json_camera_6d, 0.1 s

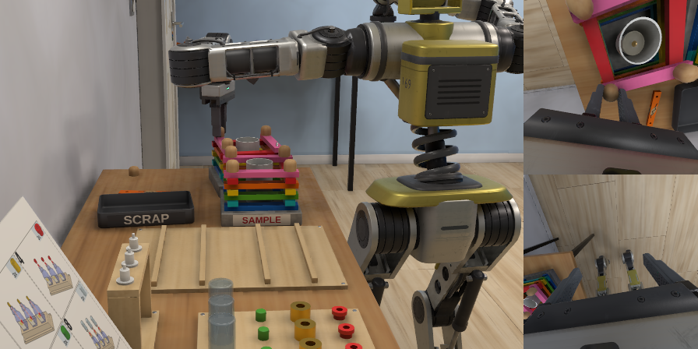R 321 -276 1921, -1 96 28, 98 -5 19, 110. L -106 -111 1768, 0 96 28, -30 26 -92, 26. Base. Camera 509, 1 -96 -28
{"right": {"position": [0.321, -0.276, 1.921], "rotation": [-0.191, -0.274, 0.942, 0.981, -0.045, 0.186], "gripper": 0.110}, "left": {"position": [-0.106, -0.111, 1.768], "rotation": [0.955, 0.085, -0.284, -0.297, 0.262, -0.918], "gripper": 0.026}, "base": [0.000, 0.000, 0.000]}

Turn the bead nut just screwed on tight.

{"right": {"position": [0.321, -0.276, 1.921], "rotation": [-0.191, -0.275, 0.942, 0.981, -0.045, 0.186], "gripper": 0.110}, "left": {"position": [-0.106, -0.111, 1.768], "rotation": [0.716, 0.198, -0.670, -0.698, 0.195, -0.689], "gripper": 0.000}, "base": [0.000, 0.000, 0.000]}
